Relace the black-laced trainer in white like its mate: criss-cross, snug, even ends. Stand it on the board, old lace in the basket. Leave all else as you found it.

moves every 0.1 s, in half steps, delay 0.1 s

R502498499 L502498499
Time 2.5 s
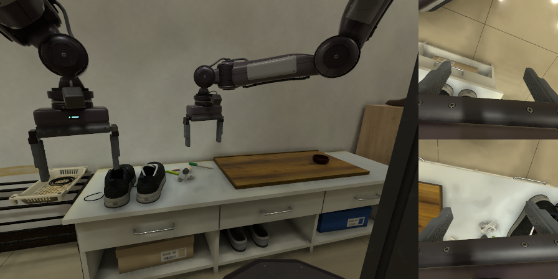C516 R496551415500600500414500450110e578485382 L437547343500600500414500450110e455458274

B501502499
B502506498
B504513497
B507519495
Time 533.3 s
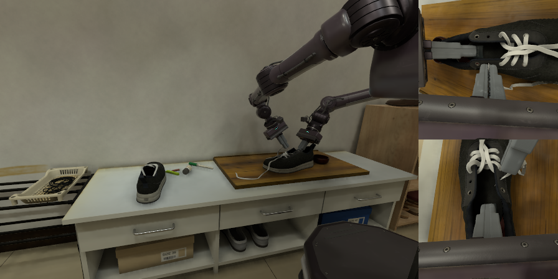C516 R614583493448582477460500592000e710497472 L601577495560578482421555473001e563492441

L496498499493504496500e568472534
L493492506496502495500
L497496505496502495500
L500500492492504494500
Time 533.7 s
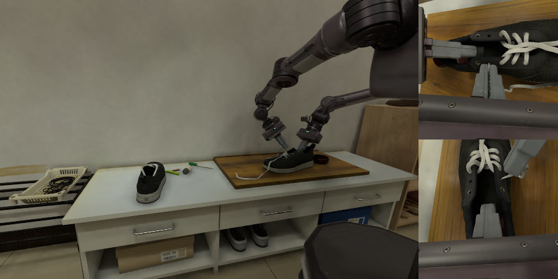C516 R615583493447582477460500592000e710497472 L600577497563574477423557472001e574488446

L502500485491504492500
L504502486494502493500e498502499
L508508485503498497500e477504492
L507504488511496501500e457502488
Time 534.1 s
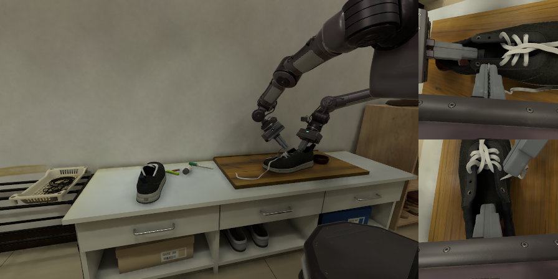C516 R614583493447582477460500592000e710497472 L601578495566570472425559471001e572488446

L507498488500496506500e476496495
L509498487487496512500e519496507
L509500489486496510500
hold
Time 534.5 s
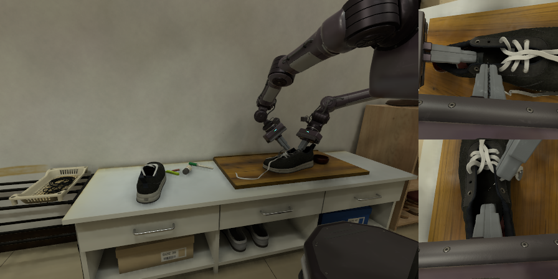C516 R614583493447582477460500592000e710497472 L603578494563573472422554467001e571488446

hold
hold
hold
hold
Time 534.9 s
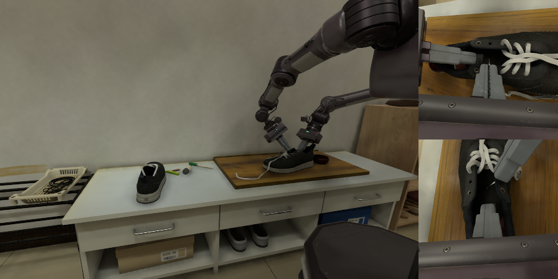C516 R614583493447582477460500592000e710497472 L603578494562573472422553466001e571487446

L500496494
hold
hold
hold
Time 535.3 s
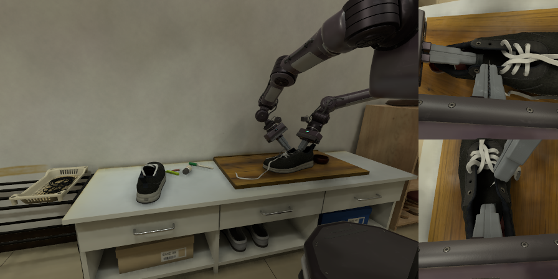C516 R614583493447582477460500592000e710497472 L602578493562573472422553466001e571487446

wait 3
R498486499
R495474497
R494470495
R494472495
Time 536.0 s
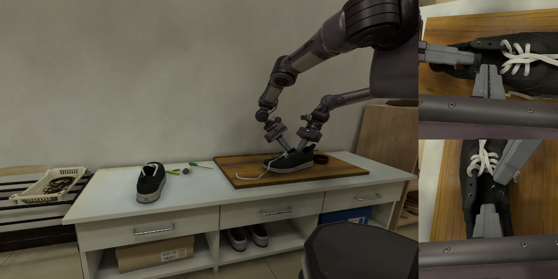C516 R614580493447582477460500592000e711496473 L602578493562573472422553466001e571487446

R494470495
R494472495499500502500 L503498495501500502509
R490478495494500514500
R488484493489500526500
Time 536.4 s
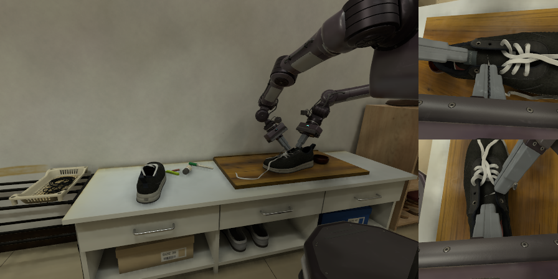C516 R612574492446580476460500592000e712495473 L603578493562574472422553466001e570487446

R487488491488500529500
R488490493488500529540
R493492496493500519500
hold
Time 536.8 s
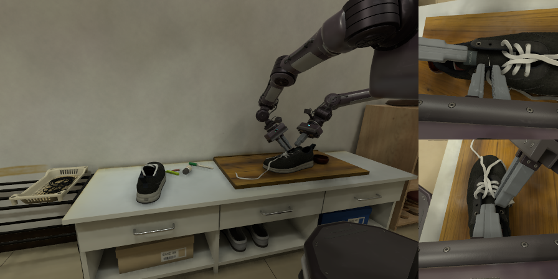C516 R610572491431565470460500592000e715499470 L603578493562574472422552466010e570487446

hold
hold
hold
L499496496
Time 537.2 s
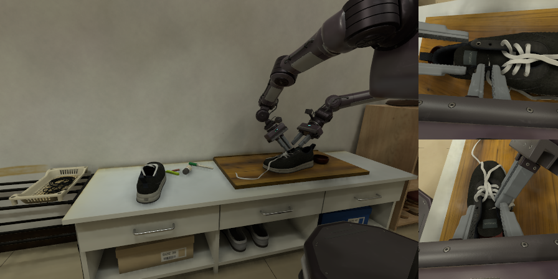C516 R609572491430564469460500592040e715499470 L603578493562574472422552466010e570487446

L493488498
L489482497e485486500
L494488493506496505500e450490486
L502494491510492512500e424500468
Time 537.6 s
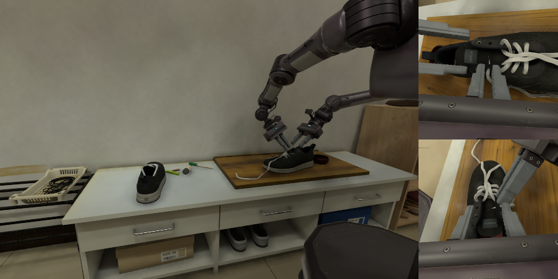C516 R609572491430564469460500592040e715499470 L601576494561574472422552466010e564485445

R499502498 L502492493515490516504
R500508500 L504492493521488521500
R499516498 L508494493524486524500
R501520498 L512496490524484526500
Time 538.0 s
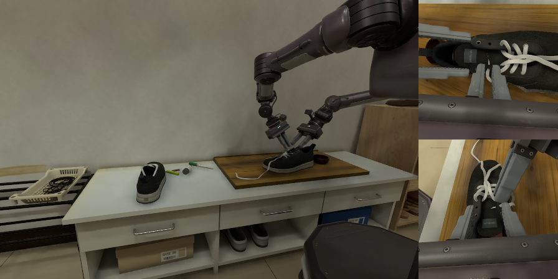C516 R609573491430564470460500592040e714500470 L602575492552585488418545466010e545487433

R502516499 L514496490526484526503
R502508499 L512496490526484526500
R502508499500500500500 L512494492521486521500
L507498494512492511500
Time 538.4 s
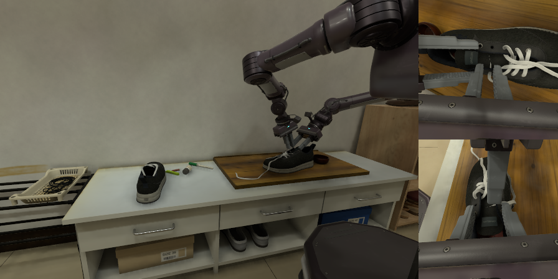C516 R609575491430564469460500592040e714500470 L604574491534593510414536463014e538487426

R502506499
hold
L499500498
hold
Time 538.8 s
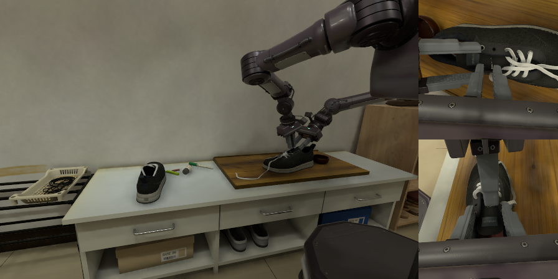C516 R609575491429563469460500591040e714500470 L604575490531594514414534462013e538488426

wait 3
L500498500
L499500502
hold
hold
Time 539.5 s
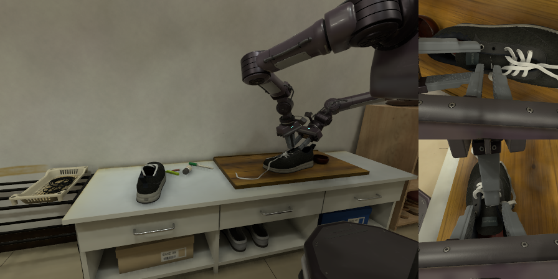C516 R609575491429563469460500591040e714500470 L604575491531594514414534462013e538488426

L501500498498500501497
L503512495491504496500
L506522492486506494500
L506522492490504495500
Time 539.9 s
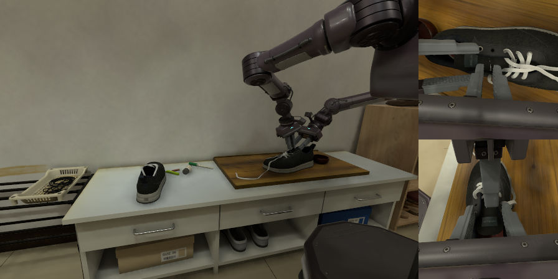C516 R609575491429563469460500591040e714500470 L605577490534594507414534462011e540489428

L505516496e511502509
L506514498
L506514500
hold
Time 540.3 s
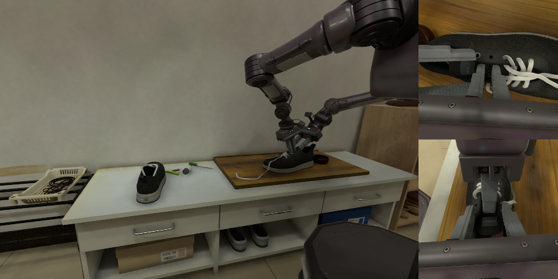C516 R609575491429563469460500591040e713500470 L606581489535594506414534462010e542489429

hold
L500498500500500500490
hold
hold
hold
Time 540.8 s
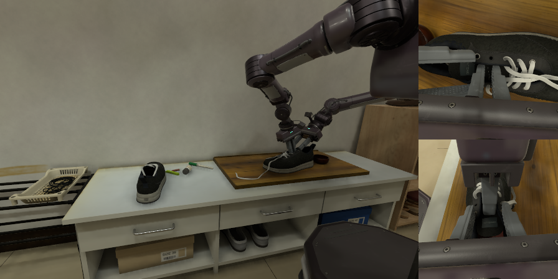C516 R609575491429563469460500591040e713500470 L606581490535594506414534462002e542490429

hold
hold
hold
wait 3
L499494496486506494500
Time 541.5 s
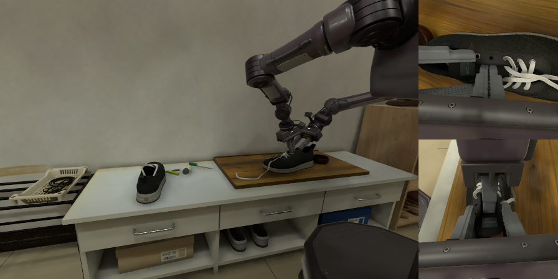C516 R609575491429563469460500591040e713500470 L606581490535594506414534462001e542490429

L496486495474512489500
L498482494471512488500
L499482490471510488500
L500480485479508492500
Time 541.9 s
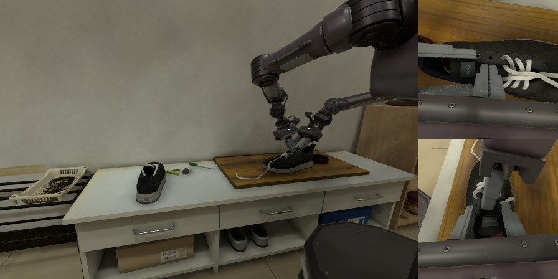C516 R609575491429563469460500591040e714500470 L606578488543589483414534462001e550488436

L499484484489508497500
L493488477504520505500
L486488475517534516500
L486486475525542522500e482468501
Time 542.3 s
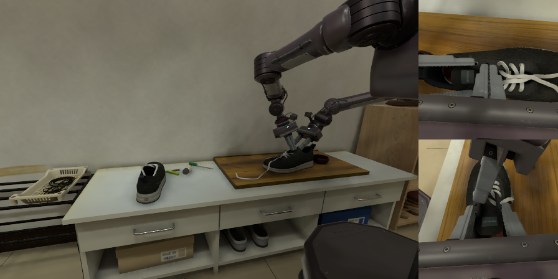C516 R609575491429563469460500591040e714500470 L604575484536591478408531476001e550485437

L484486475525544522500e482452501
L483486478525544522500e487452504
L481486478523544522500
L479486479521544523500
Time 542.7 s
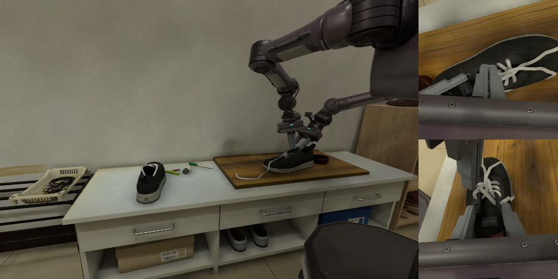C516 R609575491429563469460500591040e714500470 L601572479514598489402515514001e546475437

L476484482520542525500
L470482484517542530500
L468482484514542533500e515468514
L466482485512542534500e525450522
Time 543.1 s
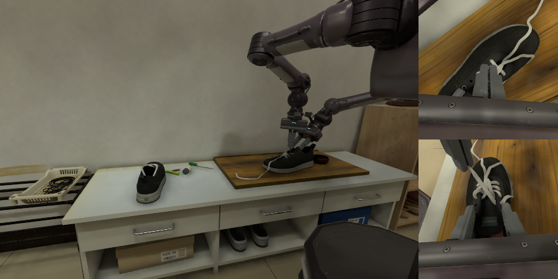C516 R609575491429563469460500591040e713500470 L594569476490599501412490546001e546469438

L465480487512540534500e527454521
L465480487512540534500e523470516
L465480487512542534500e527462515
L466478489514542533500e537454518
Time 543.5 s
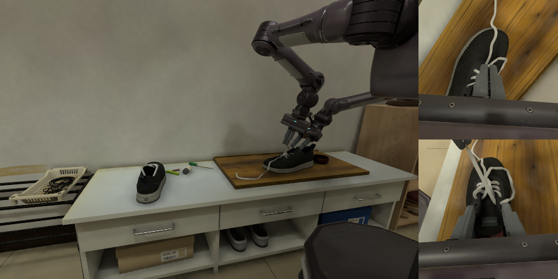C516 R609575491429563469460500591040e713500470 L587565473468593518436465568001e552459442

L468478489514540533500e534466515
L470478490512540534500e534478515
L468478491511540532500e544468516
L456470484508530527500e529460506
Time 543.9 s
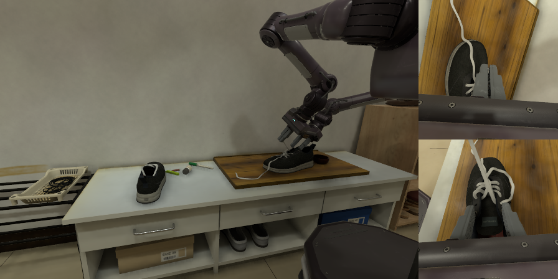C516 R609575491429563469460500591040e714500470 L579560471455580539471445579001e560451445

L443462477504518522500e502466493
L431456472503510516500
L424454468501504512500
L421452467500502513500
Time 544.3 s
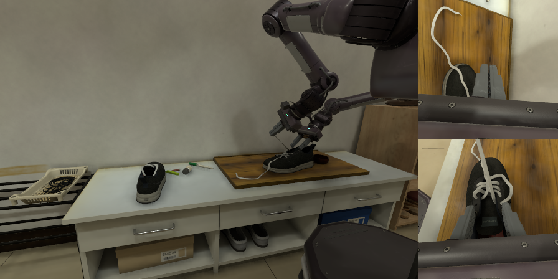C516 R609575491429563469460500591040e713500470 L565551465449573546487441579001e555443441

L421450467500502513500
L421450467499502511500
L424452468499500511500e418480418
L433456470499500511500e408506408
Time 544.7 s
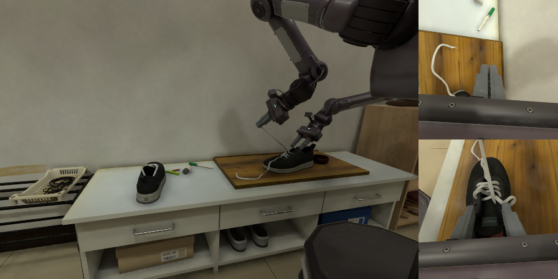C516 R609575491429563469460500591040e713500470 L548540458444568546493440580001e540435426

L442462473498500509500e415518402
L454470478e430518402
L468478482501500502500e447522413
L485486490
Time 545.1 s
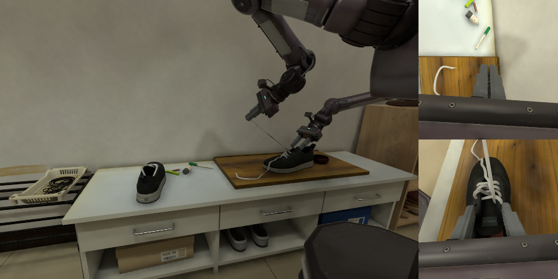C516 R609575491429563469460500591040e713500470 L537533454442567546496441580001e524439404

L494494495
hold
hold
L496496495
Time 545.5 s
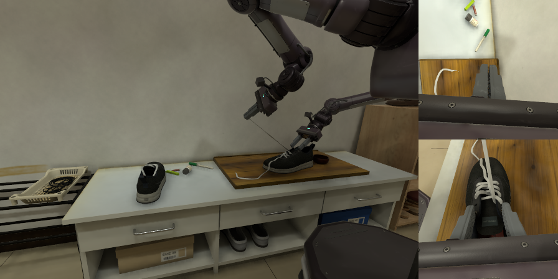C516 R609575491429563469460500591040e713500470 L537533453442567546496441580001e523440402

L495494489500496500500
hold
hold
hold
L498498501499502502500
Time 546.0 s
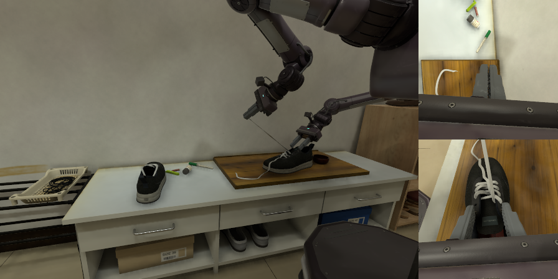C516 R608575491429563469459500591040e713500470 L536532452441567545494441580001e523440401

L496508514492516502500e478530452
L494520529485528505500e463550411
L494526537482536503500e469560409
L498528542480540504500e481552420
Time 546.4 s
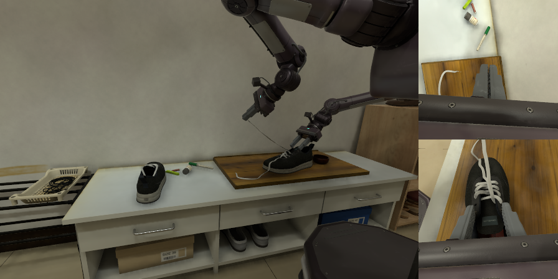C516 R609575491429563469459500591040e713500470 L535535456447570548508447585001e517449386

L498528544480542504500e487546441
L498530549478546504500e493542462
L496534551474550505500e497530490
L497536553474554505500e497520511
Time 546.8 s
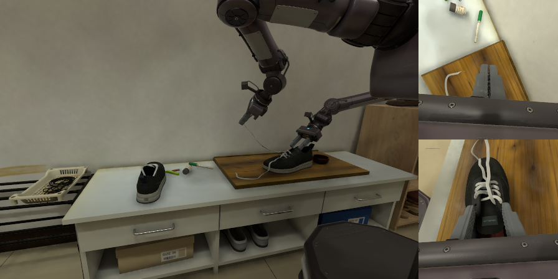C516 R609575491429563469459500591040e713500470 L534542466461577551537463585001e515457378

L497536553474554505500e498512530
R504496501501498498500 L496536551474554503500e500512542
R502482499501496498460 L498536551472554504500e503514553
R516468506499496498500 L500538544474552505500e507510558
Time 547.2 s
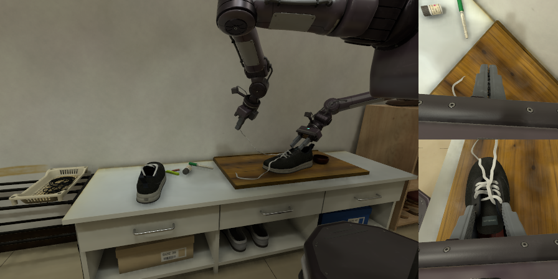C516 R609575491430564468458500591040e713499470 L532551477478586546570481569001e516460386

R541466517 L501544533478552504500
R540478515 L506552521487556504500
R518490505 L512562511494558502500
Re496500501 L515570502500558500500e504530513
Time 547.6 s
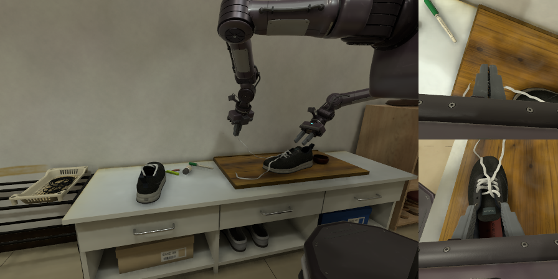C516 R615569494431564467457500590023e718496471 L533562484493591540593492536001e517462395

L516572497502558501500
L520572503499556504500
R502498499 L525570515496552507500e519536559
L529570527495542510500e529542569
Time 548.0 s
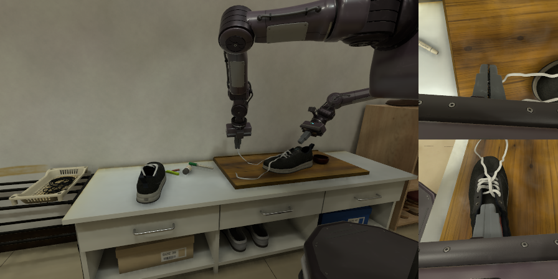C516 R615569493431564467457500590000e718496471 L536579486508592539600494494001e519469402

L528568538493532512500
L523560541495520510500
L518558539
L514546540
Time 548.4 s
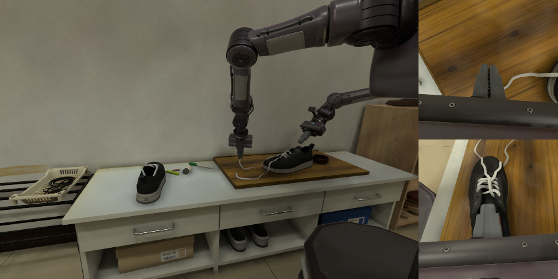C516 R615569494431564467457500590000e718496471 L542594494509594532596500473001e528478417

L513530544
L514514548
L515502550502500501512
L513498536
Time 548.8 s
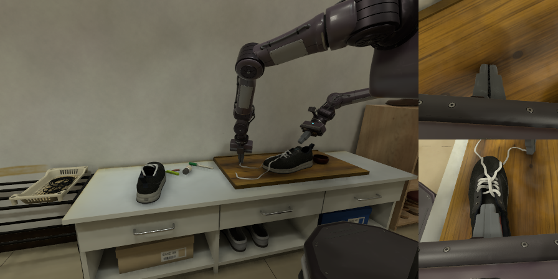C516 R615569494431564467457500590000e718496471 L545600504509594533596500473001e537484426

hold
hold
L499496498
hold
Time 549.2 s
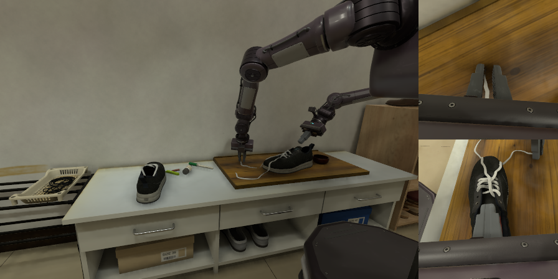C516 R615569494431564467457500590000e718496471 L546600508509594533596500473013e538484427

hold
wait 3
L498472486502496499500
L495450468504490501500
L489460443508484500500
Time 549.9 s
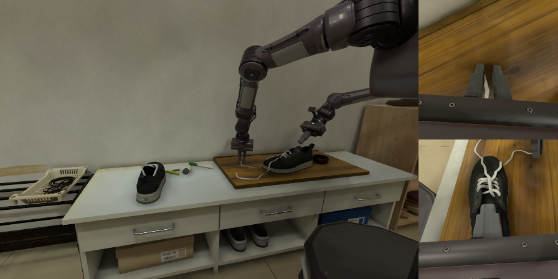C516 R615569494431564467457500590000e718496471 L545596506508593535597501475013e533480423

L488480422510478499500
L483490415513476500500
L483490413513476500503
L484492411512474499500e466486420
